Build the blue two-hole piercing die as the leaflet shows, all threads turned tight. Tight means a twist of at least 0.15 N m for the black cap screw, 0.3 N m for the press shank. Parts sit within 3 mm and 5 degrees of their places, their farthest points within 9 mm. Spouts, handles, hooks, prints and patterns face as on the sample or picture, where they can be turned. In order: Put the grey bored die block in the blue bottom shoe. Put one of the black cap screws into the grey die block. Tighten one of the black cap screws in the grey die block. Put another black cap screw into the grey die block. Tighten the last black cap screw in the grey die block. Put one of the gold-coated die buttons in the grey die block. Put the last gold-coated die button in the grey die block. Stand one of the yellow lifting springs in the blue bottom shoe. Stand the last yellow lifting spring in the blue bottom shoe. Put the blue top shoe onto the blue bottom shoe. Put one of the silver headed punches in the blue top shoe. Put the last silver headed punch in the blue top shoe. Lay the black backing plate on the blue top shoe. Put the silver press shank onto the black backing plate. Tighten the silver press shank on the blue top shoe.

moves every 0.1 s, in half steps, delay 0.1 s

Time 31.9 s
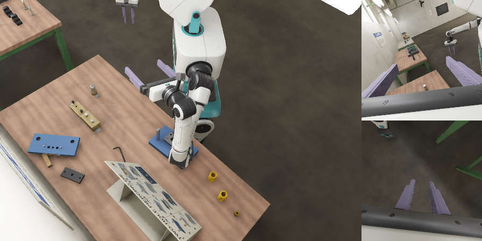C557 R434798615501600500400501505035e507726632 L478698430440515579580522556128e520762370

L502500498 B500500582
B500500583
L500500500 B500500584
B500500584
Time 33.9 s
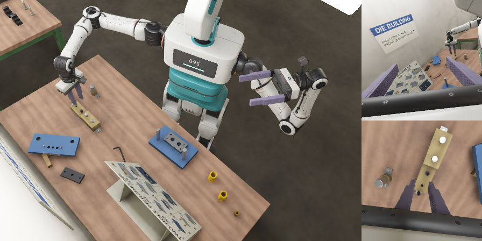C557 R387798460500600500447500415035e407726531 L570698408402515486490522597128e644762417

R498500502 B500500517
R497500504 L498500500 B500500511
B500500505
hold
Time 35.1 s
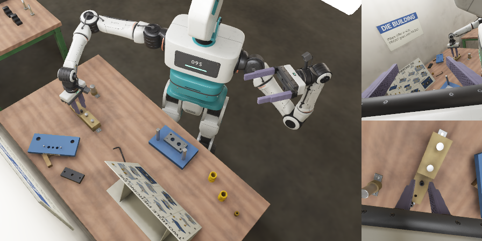C557 R390809454500600500450500413035e407727526 L576698410403515480483522596128e648762423

hold
hold
R500500500500500500465
hold
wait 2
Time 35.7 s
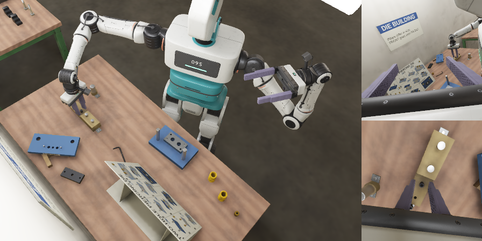C557 R389812454500600500450500413035e406727525 L576698410403515479483522596128e649762423

hold
hold
R500496500
R500486500
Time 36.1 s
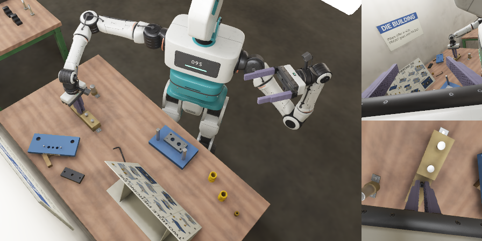C557 R389812454500600500450500413012e406727525 L576698410403515479483522596128e649762423

R502470500
R505454497500498500500
R510444491500494500500
R526448480500482500500
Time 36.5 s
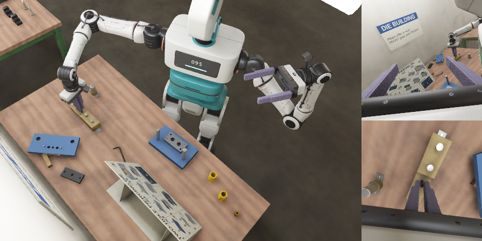C557 R390806454500600500451500413012e407726526 L576698410403515479483522596128e648762423

R540456468502470500500
R547462461502464500500
R549468462500462498500
R551470462500462498500
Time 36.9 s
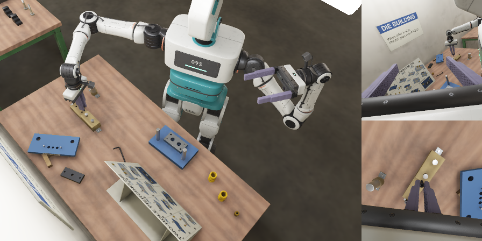C557 R397795448499600500469500405012e406726522 L576698410403515479483522596128e649762423

R551470460500464500500
R551472460500464500500
R551474462500464498500
R553474464500464500500e499490457
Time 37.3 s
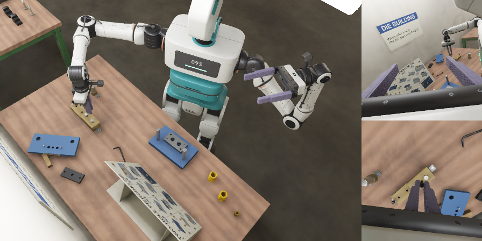C557 R409789439500600500497500400012e404726514 L576698410403515479483522596128e649762423

R553476464498464500500e499486457 Le496500499
R555480465500464498500
R557482465500464498500
R559484465500464500500
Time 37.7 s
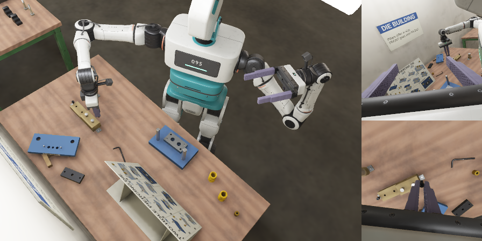C557 R420784431500600500525500403012e404724504 L576698410403515479483522596128e648762423

R560484468498464500500
R560488470498464500500
R562490470500464500500
R562494470500464498500e513488445
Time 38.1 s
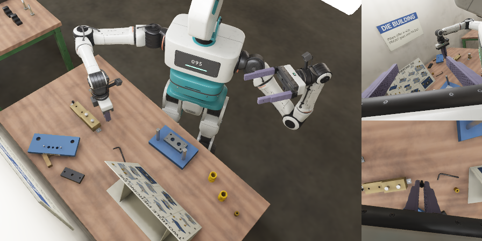C557 R434780424500600500550500414012e405723493 L576698410403515479483522596128e648762423

R562494470500464498500
R564496472500462500500
R565498475498462500500
R565502477498464500500
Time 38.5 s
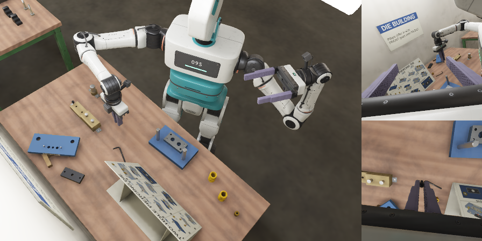C557 R447779418500600500573500431012e408721480 L576698410403515479483522596128e649762423

R565502477500464498500
R565502477500464498500
R565504477500464500500
R567504479500464500500
